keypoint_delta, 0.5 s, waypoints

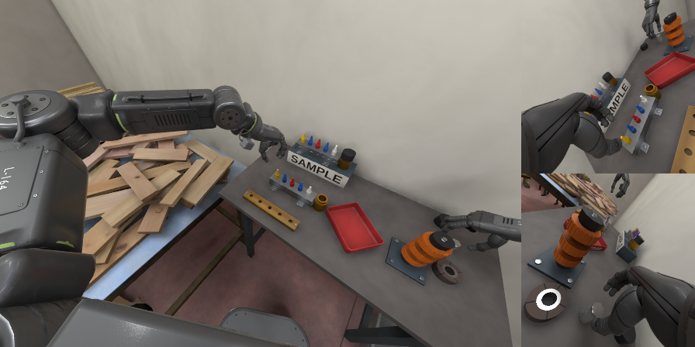R 517 449 186, -4 100 4, -67 -5 74, 45, tips 13 10 104, 20 68 105, 5 68 105, -9 33 55, -18 33 50. L 36 342 388, 7 100 3, -91 8 -41, 27, tips 13 -19 104, 20 -59 105, 6 -59 105, -8 -34 56, -18 -33 50. Base. Camera 515, 0 73 68, 100 0 0

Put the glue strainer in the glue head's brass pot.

R503516497504500496498500502t500499500i501500500m500500500r500500501l500500500 L500500501496501497504500501t500500500i500500500m500500500l501500499 B500500500
